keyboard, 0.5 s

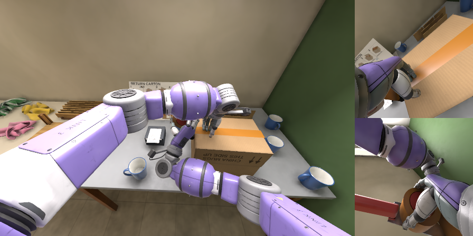R 17 326 394, -8 -21 97, 79 -61 -7, 95, tips 13 -7 123, 21 101 125, 5 104 126, -13 107 122. L 154 414 375, -11 97 -24, -9 -25 -97, 33, tips 15 -24 124, 21 -75 127, 4 -69 125, -12 -70 122. Base. Head 7 41. Camera 1436, 0 66 75, 100 0 0

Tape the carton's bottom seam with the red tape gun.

R> d1 f32 w1 e1 l1 x15 L> d2 f1 s1 z3 index 0 7 0
